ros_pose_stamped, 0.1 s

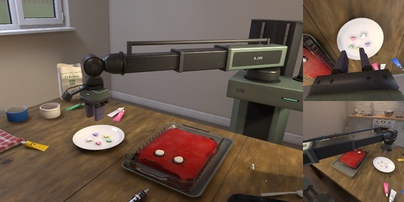R 685 -457 129, 0 0 -100, -8 -100 0, 32. Camera 1282 133 495, -80 -48 -35, -52 85 3
pose: {position: {x: 0.6854, y: -0.4574, z: 0.1287}, orientation: {x: -0.999, y: 0.041, z: 0.002, w: 0.000}}
gripper: {position: 0.0320}

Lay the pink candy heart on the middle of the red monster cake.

pose: {position: {x: 0.6854, y: -0.4574, z: 0.1013}, orientation: {x: -0.999, y: 0.041, z: 0.002, w: 0.000}}
